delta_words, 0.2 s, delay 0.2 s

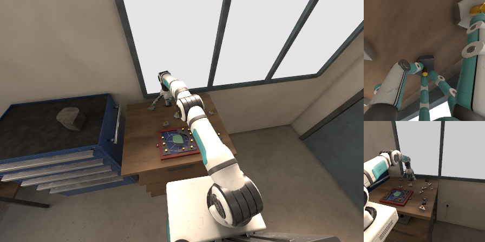R -111 765 793, 0 99 12, 0 -12 99, 19, tips 0 -18 146, 113 -36 129, 10 14 146, -10 14 146, -106 -34 135. Base. Camera 804, 0 79 62, 100 0 0

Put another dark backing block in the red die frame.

R right 0 close 19t500509500i500500499m495494500r504494500l493497493 B500500500
